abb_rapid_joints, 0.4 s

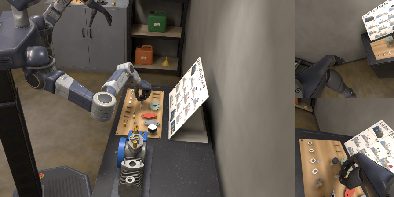R joints 39 77 -89 93 53 -63 43, 561 -103 72, 0 0 -100, 96 29 0, 19, tips 15 29 124, 23 63 125, 6 63 125, -10 40 58, -21 41 53. L joints 71 101 -42 103 91 -103 35, 423 299 359, 0 0 -100, -100 0 0, 96, tips 15 12 123, 21 -106 124, 4 -106 125, -13 -107 122, -28 -104 102. Torso joints 621. Base. Camera 155 -1294 887, 29 79 -55, 95 -32 4
T_ROB_R: MoveAbsJ [38.6,77.1,-89.0,93.5,52.9,-62.9,43.3], vmax, fine, tool0;
T_ROB_R: g_MoveTo 19.3;
T_ROB_R: Set_thumb [14.7,28.9,124.3];
T_ROB_R: Set_index [23.5,63.2,125.0];
T_ROB_R: Set_middle [6.3,63.2,124.7];
T_ROB_R: Set_ring [-9.6,40.0,58.3];
T_ROB_R: Set_little [-21.4,40.6,52.9];
T_ROB_L: MoveAbsJ [71.1,100.9,-42.4,103.3,90.7,-103.1,34.7], vmax, fine, tool0;
T_ROB_L: g_MoveTo 96.0;
T_ROB_L: Set_thumb [15.1,12.0,123.1];
T_ROB_L: Set_index [21.1,-105.7,124.2];
T_ROB_L: Set_middle [4.0,-106.2,125.3];
T_ROB_L: Set_ring [-12.5,-106.9,121.5];
T_ROB_L: Set_little [-28.1,-104.4,102.2];
Set_torso [621.1];
Set_base [0.0,0.0,0.0];

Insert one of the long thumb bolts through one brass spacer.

T_ROB_R: MoveAbsJ [43.0,82.3,-84.0,95.5,64.2,-64.3,32.0], vmax, fine, tool0;
T_ROB_R: g_MoveTo 4.4;
T_ROB_R: Set_thumb [15.7,38.8,121.6];
T_ROB_R: Set_index [22.6,58.4,124.0];
T_ROB_R: Set_middle [6.1,59.4,123.6];
T_ROB_R: Set_ring [-10.5,41.6,56.6];
T_ROB_R: Set_little [-21.4,41.5,51.3];
T_ROB_L: MoveAbsJ [71.1,101.0,-42.3,103.3,90.8,-103.2,34.7], vmax, fine, tool0;
Set_base [0.0,0.2,0.0];
